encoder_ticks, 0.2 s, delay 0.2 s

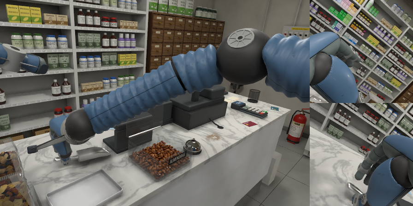R joints 98 2 44 59 51 44 -77, 987 -67 61, 33 -6 -94, 93 -15 33, 36, tips 27 45 197, 42 107 199, 11 107 199, -18 65 104. L joints 135 50 44 129 -3 40 11, 715 103 479, 45 -86 -25, -89 -41 -20, 154, tips 26 17 196, 37 -167 199, 7 -168 200, -22 -169 194. Torso joints 252. Camera 282 133 523, 69 -63 -34, -66 -75 7
3165,2073,2550,2718,2630,2543,1175,36,27,45,197,42,107,199,11,107,199,-18,65,104,3589,2622,2552,3510,2008,2507,2178,154,26,17,196,37,-167,199,7,-168,200,-22,-169,194,252

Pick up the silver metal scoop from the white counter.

3128,2059,2539,2668,2607,2518,1186,34,27,47,197,41,106,200,11,104,199,-18,65,106,3589,2623,2552,3511,2007,2506,2178,154,26,17,196,37,-167,199,7,-168,200,-22,-169,194,252
